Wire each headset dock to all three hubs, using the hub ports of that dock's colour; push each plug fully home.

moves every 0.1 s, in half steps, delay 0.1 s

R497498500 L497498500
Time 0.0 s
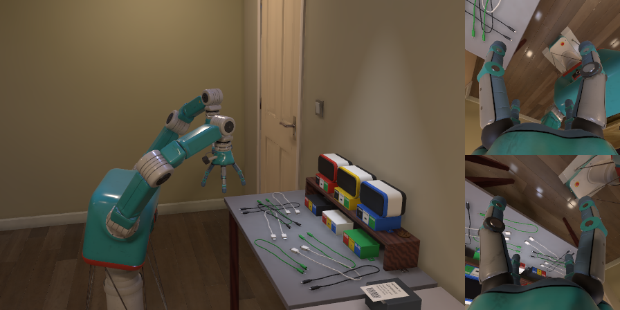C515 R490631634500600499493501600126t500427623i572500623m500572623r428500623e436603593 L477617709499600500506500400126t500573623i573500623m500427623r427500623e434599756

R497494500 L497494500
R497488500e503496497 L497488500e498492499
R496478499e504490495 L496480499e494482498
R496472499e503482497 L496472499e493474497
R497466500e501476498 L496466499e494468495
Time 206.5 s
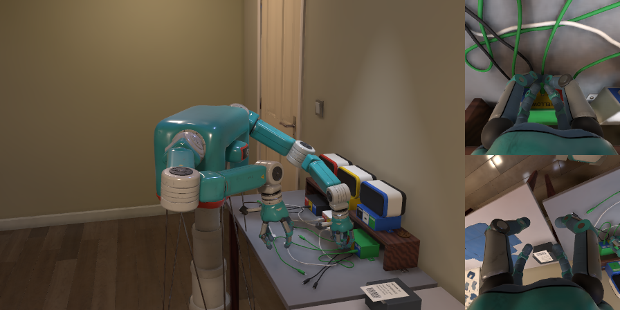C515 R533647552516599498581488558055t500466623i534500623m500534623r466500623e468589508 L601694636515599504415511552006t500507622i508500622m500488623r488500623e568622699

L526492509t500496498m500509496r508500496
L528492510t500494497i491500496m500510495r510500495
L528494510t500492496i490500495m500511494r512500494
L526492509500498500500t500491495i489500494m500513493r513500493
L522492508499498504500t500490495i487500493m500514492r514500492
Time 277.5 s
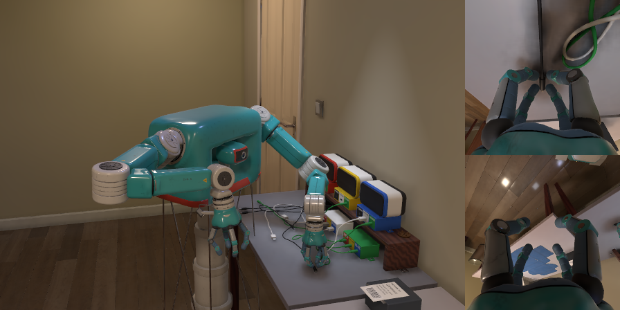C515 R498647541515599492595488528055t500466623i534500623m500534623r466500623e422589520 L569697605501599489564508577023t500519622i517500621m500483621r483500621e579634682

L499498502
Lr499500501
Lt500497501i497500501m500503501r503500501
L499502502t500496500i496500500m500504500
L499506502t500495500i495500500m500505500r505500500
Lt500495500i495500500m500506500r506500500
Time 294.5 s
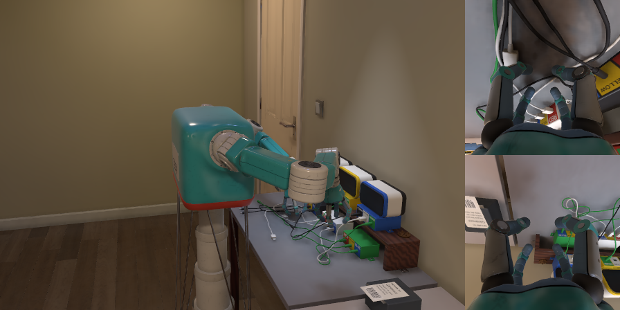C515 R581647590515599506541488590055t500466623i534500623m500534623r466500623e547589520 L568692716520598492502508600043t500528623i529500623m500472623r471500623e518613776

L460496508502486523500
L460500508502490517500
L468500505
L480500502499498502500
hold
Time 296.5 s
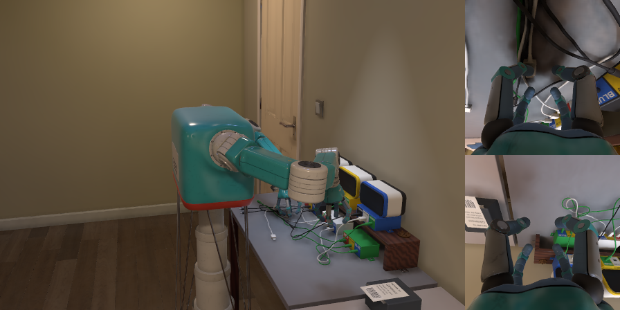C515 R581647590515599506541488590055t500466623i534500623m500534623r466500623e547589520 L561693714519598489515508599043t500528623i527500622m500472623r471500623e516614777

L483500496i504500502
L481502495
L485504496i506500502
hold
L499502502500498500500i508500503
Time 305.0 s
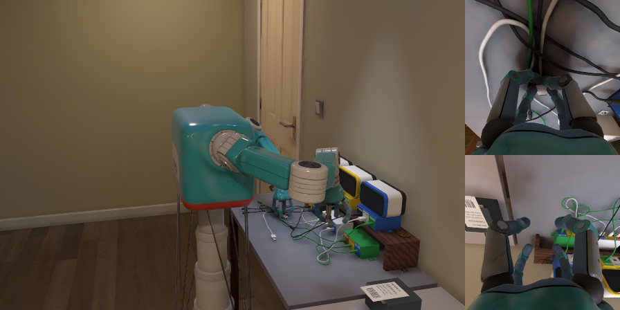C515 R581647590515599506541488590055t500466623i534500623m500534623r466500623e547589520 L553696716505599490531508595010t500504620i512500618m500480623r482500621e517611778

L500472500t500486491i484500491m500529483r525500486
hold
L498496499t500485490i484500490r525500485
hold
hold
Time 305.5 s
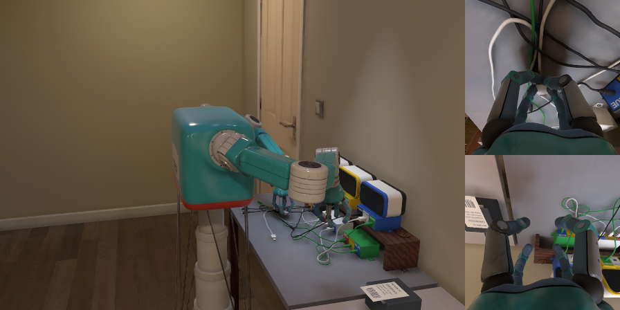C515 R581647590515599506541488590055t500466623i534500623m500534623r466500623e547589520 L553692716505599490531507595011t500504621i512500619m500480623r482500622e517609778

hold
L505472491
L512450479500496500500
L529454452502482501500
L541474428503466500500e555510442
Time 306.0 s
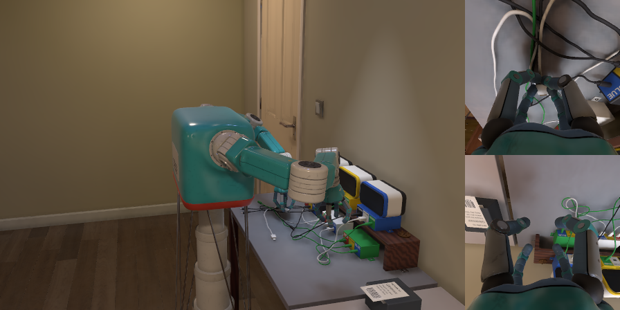C515 R581647590515599506541488590055t500466623i534500623m500534623r466500623e547589520 L555685713506599491528507596011t500504621i512500619m500480623r482500622e521607775

L545486423504452498500e556514435
L541488433503442497500
L537486442501438496500
L536480449501436496500
L537474455499436494500
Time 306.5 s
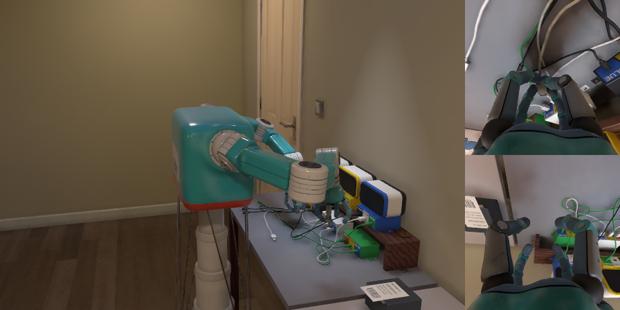C515 R581647591515599506541488590055t500466623i534500623m500534623r466500623e547589520 L567682694510599497479505598011t500504621i512500619m500480623r482500622e533611759

L536470459499438494500
L535464467498438493500
L537458471498438493500
L544454474498438490500
L556456479498440490500
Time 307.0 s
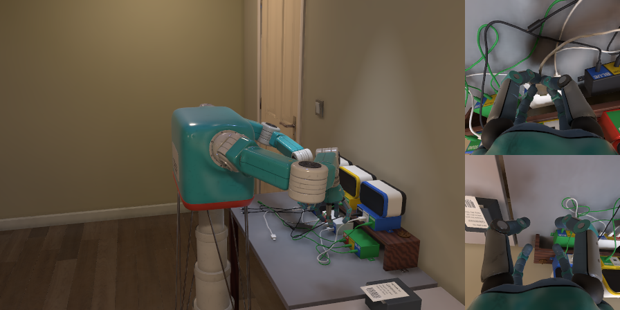C515 R581647591515599506541488590055t500466623i534500623m500534623r466500623e547589520 L577673685515599503429509569011t500504621i512500619m500480623r482500622e539611747

L569468492496450492500
L577482503498462493500
L569492510498478496500
L552498512
L528500507i483500489m500530482
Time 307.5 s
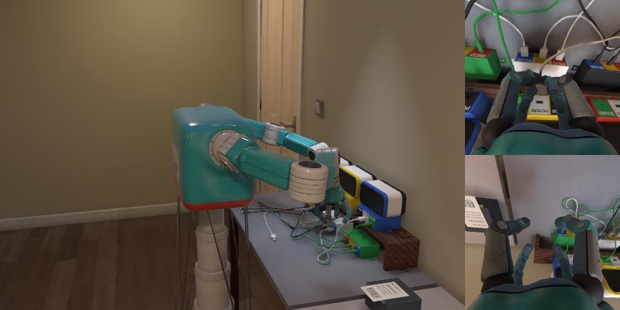C515 R581647590515599506541488590055t500466623i534500623m500534623r466500623e547589520 L596667685518598507409514540011t500504621i512500619m500480623r482500622e542609738

hold
hold
hold
hold
L500496500
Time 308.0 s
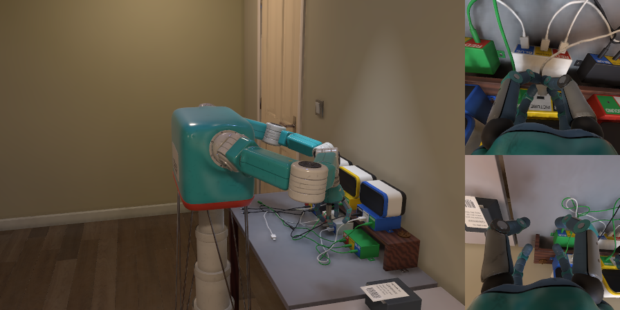C515 R581647590515599506541488590055t500466623i534500623m500534623r466500623e547589520 L598668685518598507410514540011t500504621i511500619m500480623r482500622e543609738

hold
hold
hold
hold
hold
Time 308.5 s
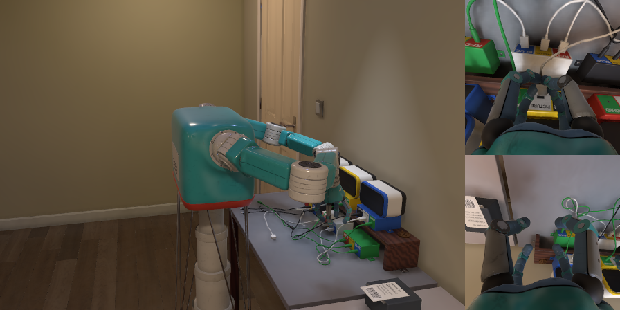C515 R581647590515599506541488590055t500466623i534500623m500534623r466500623e547589520 L598668685519598507410514540011t500504621i511500619m500480623r482500622e543609738

hold
hold
hold
hold
hold
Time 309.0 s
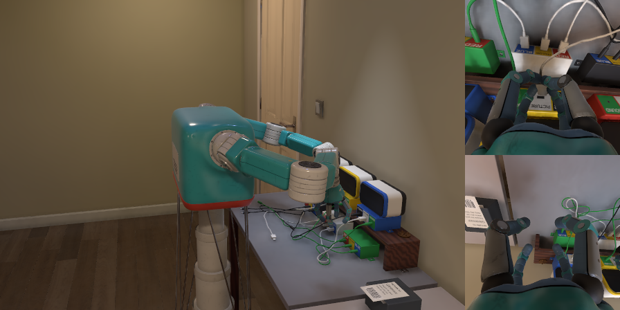C515 R581647590515599506541488590055t500466623i534500623m500534623r466500623e547589520 L598668685519598507410514540011t500504621i511500619m500480623r482500622e543609738

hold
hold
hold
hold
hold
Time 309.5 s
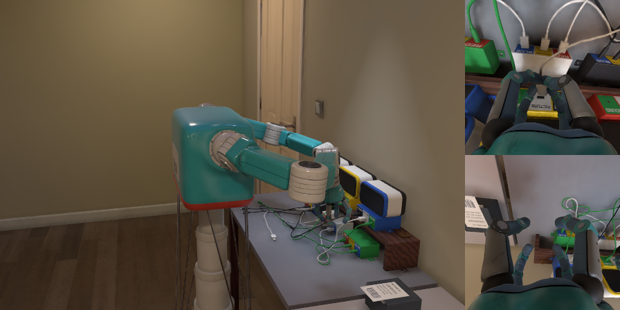C515 R581647590515599506541488590055t500466623i534500623m500534623r466500623e547589520 L598668685519598507410514540011t500504621i511500619m500480623r482500622e543609738

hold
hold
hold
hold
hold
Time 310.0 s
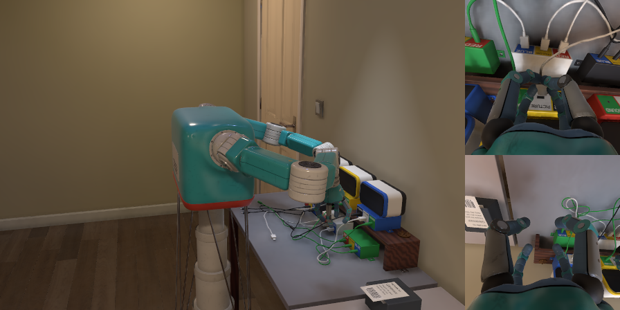C515 R581647590515599506541488590055t500466623i534500623m500534623r466500623e547589520 L598668685519598507410514540011t500504621i511500619m500480623r482500622e543609738

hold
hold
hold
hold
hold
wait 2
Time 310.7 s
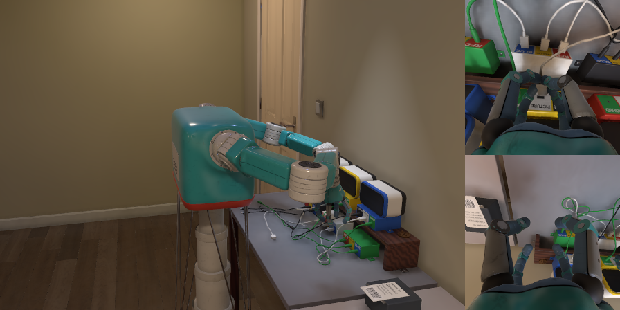C515 R581647590515599506541488590055t500466623i534500623m500534623r466500623e547589520 L598668685519598507410514540011t500504621i511500619m500480623r482500622e543609738

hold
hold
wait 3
L506498502501508498500
L513498506500516497500
L513498506500512497500
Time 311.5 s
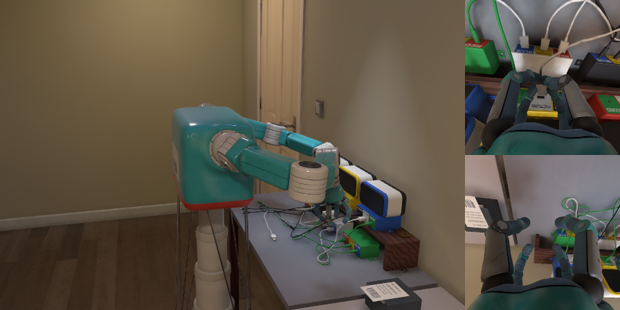C515 R581647590515599506541488590055t500466623i534500623m500534623r466500623e547589520 L599668686519598506411515544011t500504621i511500619m500480623r482500622e543609738

L510500503
L507502501500502500500
L506500499500504500500
L504500498500506500500t500482487i480500486m500533478r529500481e503492497
L507498498501508498500t500480485i477500483m500536475r532500478
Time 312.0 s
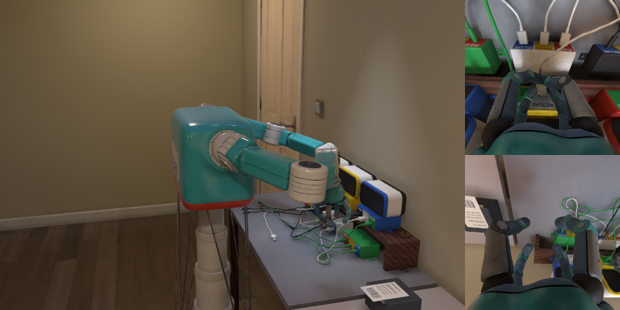C515 R581647591515599506541488590055t500466623i534500623m500534623r466500623e547589520 L602669686520598505414515549010t500504621i511500619m500481623r482500622e543608737

L506494502501514496500t500478482i474500479m500538471r535500474
L506492508501518493500
L511490509501514493500
L516488508501506493500
L522488508
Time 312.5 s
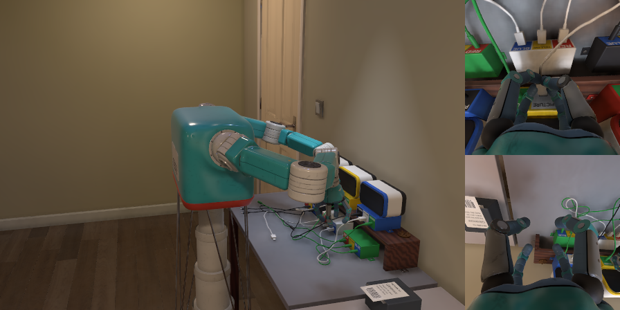C515 R581647590515599506541488590055t500466623i534500623m500534623r466500623e547589520 L602669687523597503420517558009t500503620i511500619m500481623r482500622e542608740

L529488508
L531488510
L532488508
L531488510500500497500
L529488508499500502500
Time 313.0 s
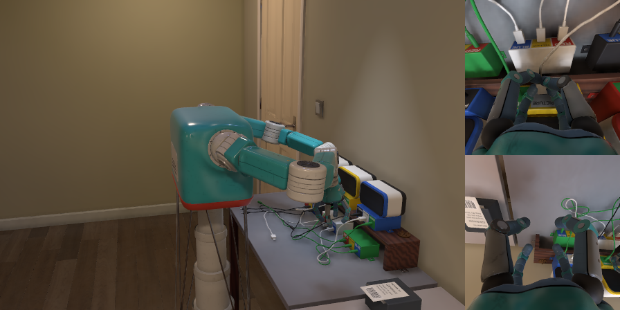C515 R580647590516599506541488590055t500466623i534500623m500534623r466500623e547589520 L603668688522597503420516558009t500503620i512500619m500481623r482500622e543607738

L523488506500498500500
L516490505
hold
L515490504
hold
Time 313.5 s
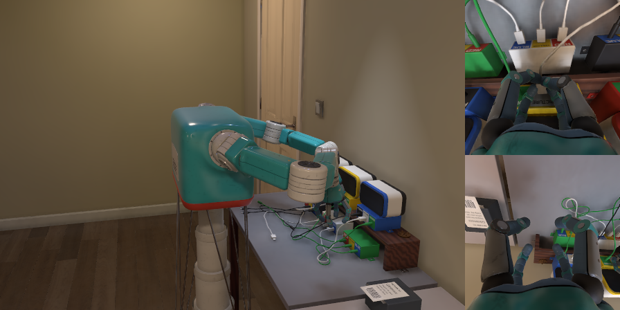C515 R581647590516599506541488590055t500466623i534500623m500534623r466500623e547589520 L603668688520598503420515558009t500503620i511500619m500480623r483500622e543607738

hold
Lt500483486i477500483m500536474r531500476
L512492504t500500497i492500495m500520489r516500490
L510492503t500520502i512500503m500498498r495500499
L507492503t500524503i519500504m500489500r487500500
L506492502t500527504i522500505m500488500r484500501
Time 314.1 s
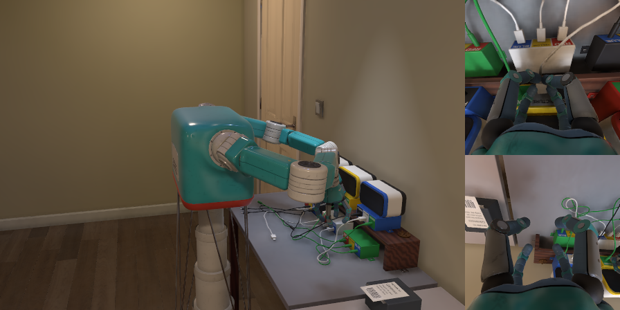C515 R581647590515599506541488590055t500466623i534500623m500534623r466500623e547589520 L603668687521598503420515557028t500518622i518500620m500477623r482500622e543607739

L505492504t500514501i517500503m500489500r482500501
L506492505500502500500t500505500i506500501m500494500r482500501
Lr482500501
L506492505i498500500r481500502
L505490504m500498501r480500503
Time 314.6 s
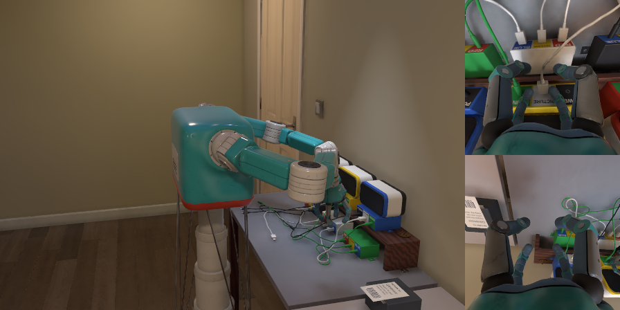C515 R581647590515599506541488590055t500466623i534500623m500534623r466500623e547589520 L602667687521598503420516558050t500531623i532500623m500468623r475500621e543607739

L503480505m500501500r480500502
L496472505m500502500r481500502
L477476499
L454488491502506501500
L428496480502524504500r505500500
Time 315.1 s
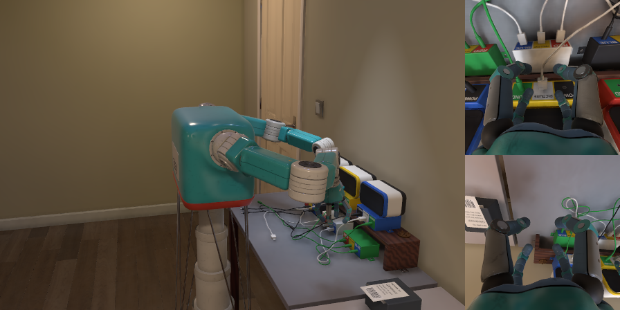C515 R581647591515599506541488590055t500466623i534500623m500534623r466500623e547589520 L597664686521598503421515559049t500531623i531500623m500469623r456500624e542606743

L417494479503542505500r512500499
L417496481505552507500r512500499e493492528
L425502488505556509500r508500499
L433508494504558508500r504500500
L436514499502560507500
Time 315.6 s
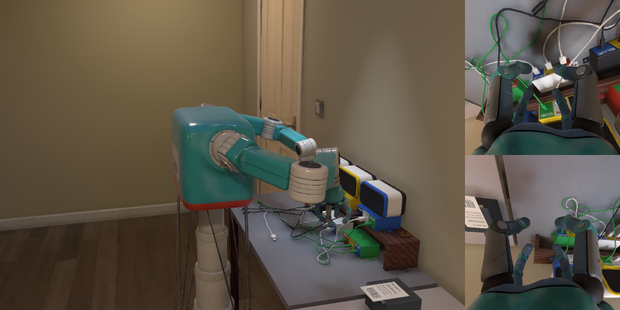C515 R581647590515599506541488590055t500466623i534500623m500534623r466500623e547589520 L576664682516599498456509589049t500531623i531500623m500469623r468500623e540606750

L443522510502560507500
L451532516501558506500
L459540526499558504500
L463548532500560503500
L467554535500558503500
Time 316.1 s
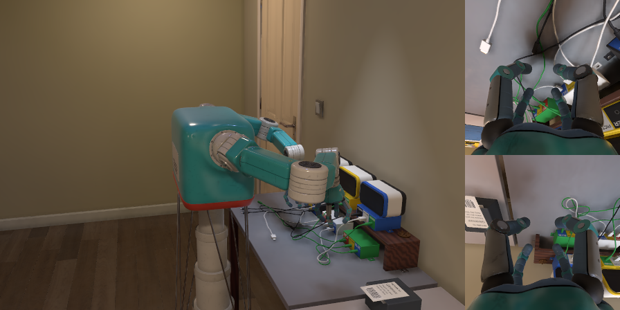C515 R581647591515599506541488590055t500466623i534500623m500534623r466500623e547589520 L563674687509599491510508599048t500531623i531500623m500469623r469500623e534608759

L469556534499552502500
L480552525499538502500
L490544512499522502500
L495526503500510500500
hold
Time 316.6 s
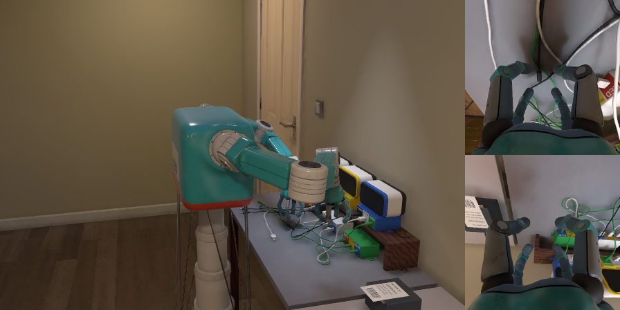C515 R581647590515599506541488590055t500466623i534500623m500534623r466500623e547589520 L559687693504599488539509591048t500531623i531500623m500469623r469500623e530613763

hold
L500496500500500500500
hold
hold
L492520494502498501500t500497500i496500500m500504500r504500500
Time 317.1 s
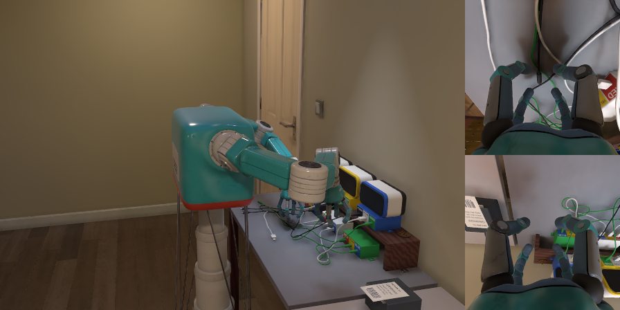C515 R581647590515599506541488590055t500466623i534500623m500534623r466500623e547589520 L559687693505599489540509591048t500531623i531500623m500469623r469500623e530613763

L487542487t500496500i495500500r505500500
L489540488503498500500t500496500i495500500m500505500r505500500
L497526495t500496500i495500500m500505500r505500500
L506518489t500496500i495500500m500504500r505500500
L509512479t500496500i495500500m500505500r505500500
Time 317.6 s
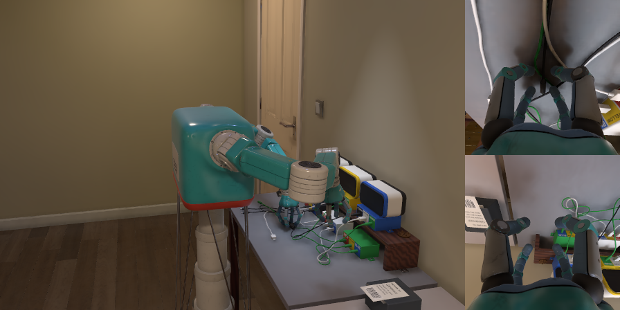C515 R581647591515599506541488590055t500466623i534500623m500534623r466500623e547589520 L558696689504599490538508592035t500524623i523500623m500476623r477500623e530619758

L508508484t500496500i495500500m500505500r505500500
L502504494t500496500i495500500m500505500r505500500
Lt500496500i496500500m500505500r505500500
L499504502t500496500i496500500m500505500r505500500
Lt500496500i496500500m500505500r505500500
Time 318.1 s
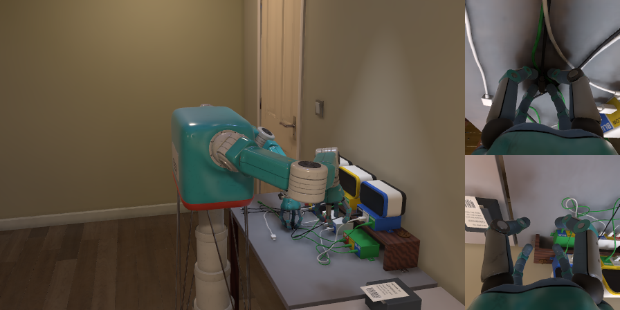C515 R581647590515599506541488590055t500466623i534500623m500534623r466500623e547589520 L559697688504599490538507592024t500519623i518500623m500482623r483500623e531619756

Lt500496501i496500501m500505500r505500500
Li496500501m500505500r506500500
Lt500496501i496500501m500500499r501500500
Lt500495500i495500500m500500499
L497502500t500495500i499500500r500500499
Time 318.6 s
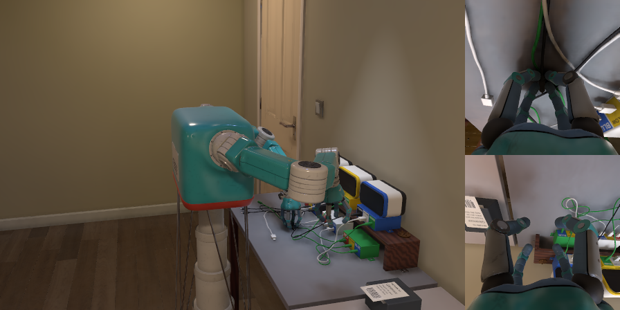C515 R581647590515599506541488590055t500466623i534500623m500534623r466500623e547589520 L559697688504599490538507592016t500513623i512500623m500484623r485500624e531619756

Lt500495500
Lt500494497i491500496m500509496r511500495
Lt500484489i475500484m500524486r526500484
Lt500475481i464500471m500535473r536500471
Lt500474480i464500468m500536471r537500468
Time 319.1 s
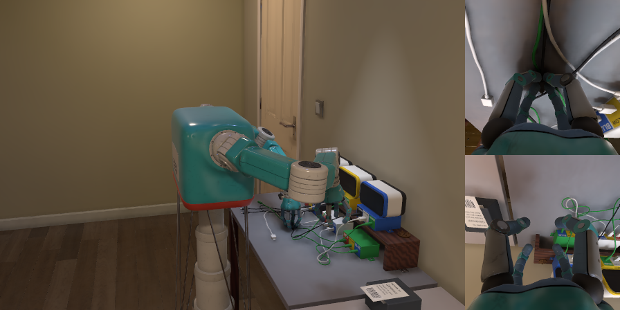C515 R581647590515599506541488590055t500466623i534500623m500534623r466500623e547589520 L559697688504599490538507592009t500509622i509500622m500487622r489500622e531620756

hold
hold
Lt500478483
Li467500470m500535470
hold
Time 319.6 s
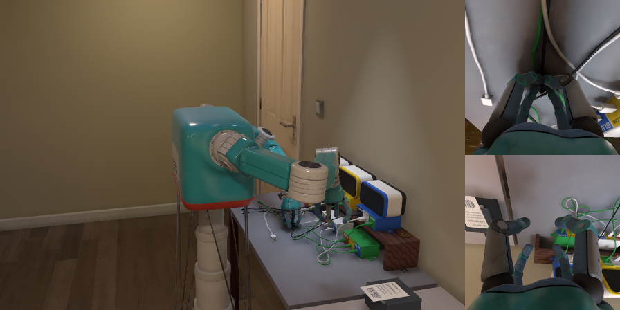C515 R581647590515599506541488590055t500466623i534500623m500534623r466500623e547589520 L559697687505599490539507592006t500506620i508500621m500487622r489500623e531619756

hold
hold
L495498509
L492496516
L488496524
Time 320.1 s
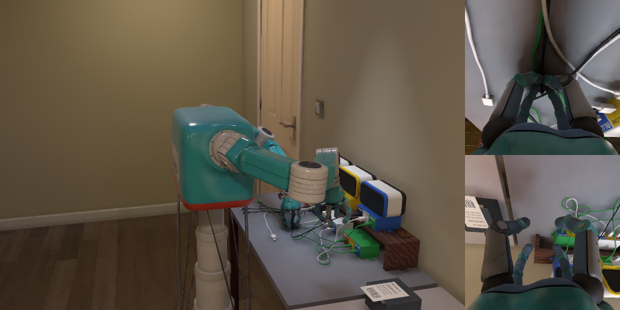C515 R581647590515599506541488590055t500466623i534500623m500534623r466500623e547589520 L558697689504599490538507592006t500506620i508500621m500487622r489500623e530619758

L486494530
L485490534
L485482531
L490470522
L494464513
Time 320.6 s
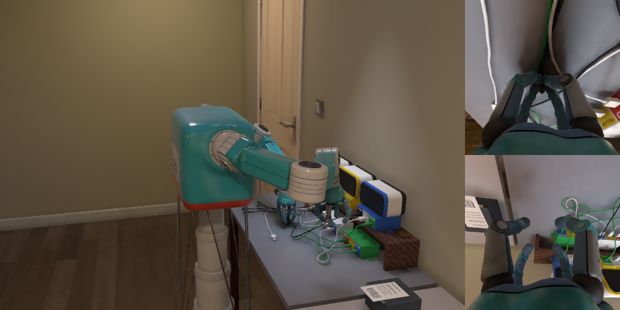C515 R581647591515599506541488590055t500466623i534500623m500534623r466500623e547589520 L555693697504599490538507592006t500506620i508500621m500487622r489500623e526616765

L498474506
hold
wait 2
L498498499
hold
hold
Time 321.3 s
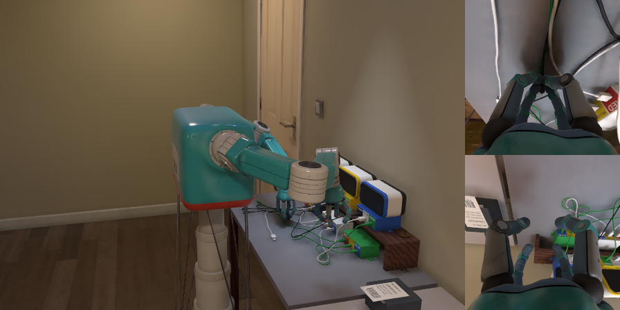C515 R581647590515599506541488590055t500466623i534500623m500534623r466500623e547589520 L555690697504599490538507592006t500506620i508500621m500487622r489500623e526614766

hold
hold
hold
hold
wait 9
L504468498500488500500
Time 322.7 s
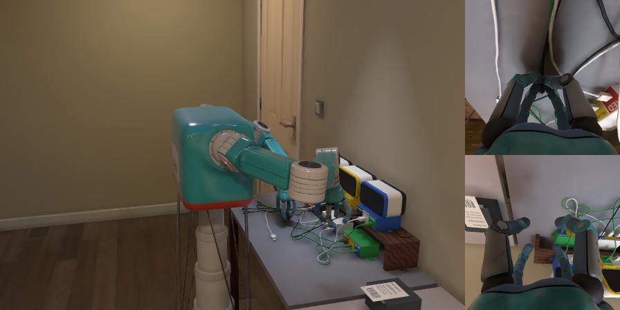C515 R581647590515599506541488590055t500466623i534500623m500534623r466500623e547589520 L555690697504599490538507592006t500506620i508500621m500487622r489500623e526614766

L511440493500472500500e512470502
L521434486502456501500
L531440481502444501500
L534448481503440500500
L535454485501438498500
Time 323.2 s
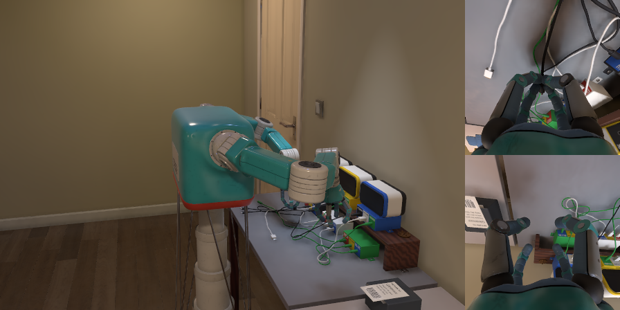C515 R581647590515599506541488590055t500466623i534500623m500534623r466500623e547589520 L561675694507600494498506600006t500506620i508500621m500487622r489500623e531608764

L537460489500438497500
L540466492500438497500
L548472495500436497500
L552478499499436494500
L557486505499438494500
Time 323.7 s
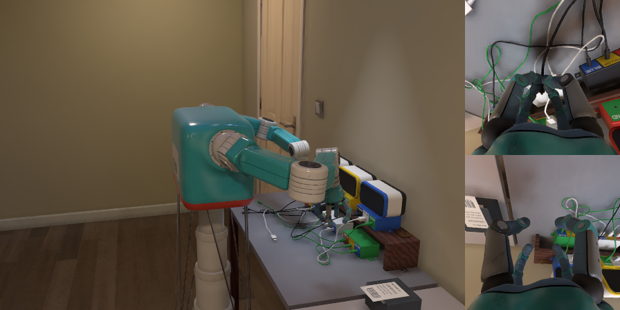C515 R581647590515599506541488590055t500466623i534500623m500534623r466500623e547589520 L574667693512599499442507581006t500506620i508500621m500487622r489500623e535608758

L561492511499440494500
L570498516497450495500
L576500518498462496500
L567500516500480497500
L551498513500494497500
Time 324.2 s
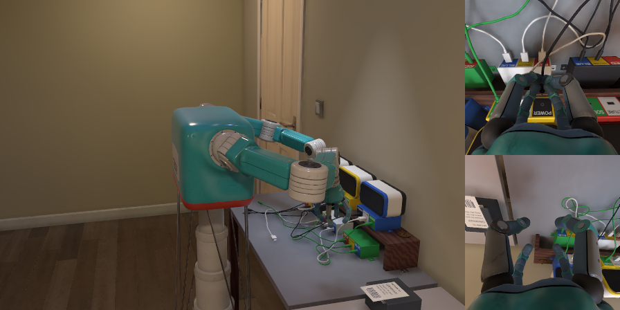C515 R581647590515599506541488590055t500466623i534500623m500534623r466500623e547589520 L593667697514599503415510552006t500506620i508500621m500487622r489500623e539608750

L528498507
hold
hold
hold
hold
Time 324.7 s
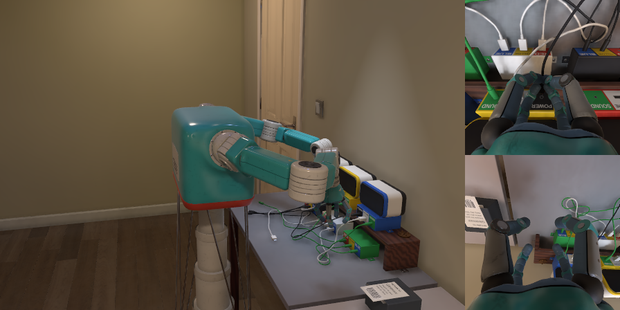C515 R581647590515599506541488590055t500466623i534500623m500534623r466500623e547589520 L596667698515599503415511552006t500506620i508500621m500487622r489500623e539608749

L506498502501500496500
L513498503502500494500e504490498
L512500502e505492494
L510500500501500498500
L509502502
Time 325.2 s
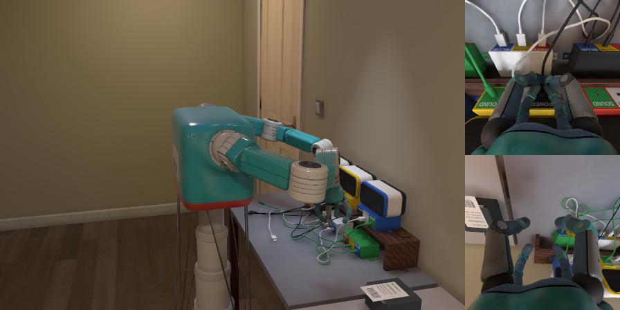C515 R581647590515599506541488590055t500466623i534500623m500534623r466500623e547589520 L599668698517598504415513552006t500506620i508500621m500487622r489500623e540607748

L506500502
L504496501501500496500
L506492502501500493500
L509492502501500493500
L512490504502500494500
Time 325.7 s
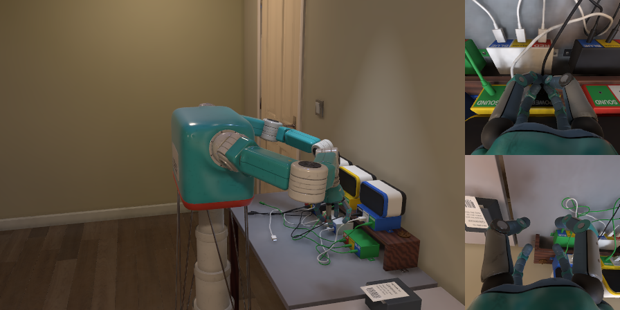C515 R581647590515599506541488590055t500466623i534500623m500534623r466500623e547589520 L600668699520598505416515552006t500506621i508500621m500487622r489500623e540607748

L516490505
L523490506
L525490507
L525492507
L526490509500498500500
